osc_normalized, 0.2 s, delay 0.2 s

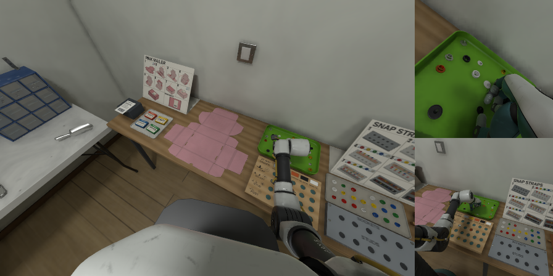R 560 -325 808, 0 0 -100, 92 -38 0, 9, tips 18 29 107, 18 65 108, 7 43 74, -10 40 66, -22 39 59. Base. Camera 69 12 1498, 58 12 -80, 20 -98 0

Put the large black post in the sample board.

[0.000, 0.000, 0.000, 0.000, 0.000, 0.000, 0.80, 0.000, 0.000, 0.000, 0.000, 0.000, 0.000, 0.000, 0.000, 0.000, 0.000, 0.000, 0.000, 0.000, 0.000, 0.000, 0.000, 0.000, 0.000]
